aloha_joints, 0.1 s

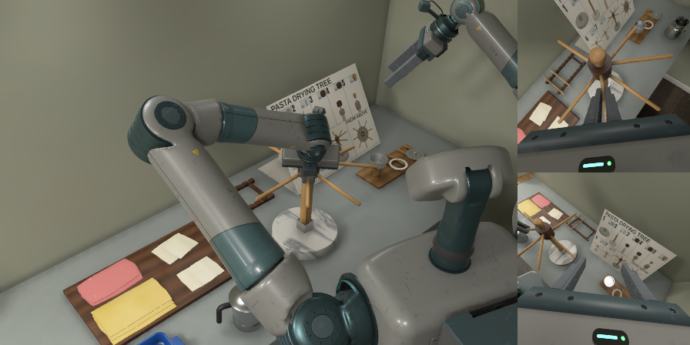R joints 98 47 -61 75 -79 90 -20, 734 -310 415, 37 49 -79, 80 -60 0, 85. L joints 128 26 -111 126 -95 59 78, 552 21 276, 46 -22 -86, -43 -90 0, 9. Torso joints 654. Base. Camera -448 525 1156, 74 -27 -61, -35 -94 -1
[2.234, 0.449, -1.940, 2.198, -1.662, 1.024, 1.354, 0.07, 1.713, 0.828, -1.058, 1.315, -1.377, 1.578, -0.347, 0.66, 0.654, 0.000, 0.000, 0.000]

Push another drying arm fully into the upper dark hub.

[2.233, 0.449, -1.940, 2.195, -1.659, 1.024, 1.350, 0.16, 1.713, 0.828, -1.058, 1.315, -1.377, 1.578, -0.347, 0.66, 0.654, 0.000, 0.000, 0.000]
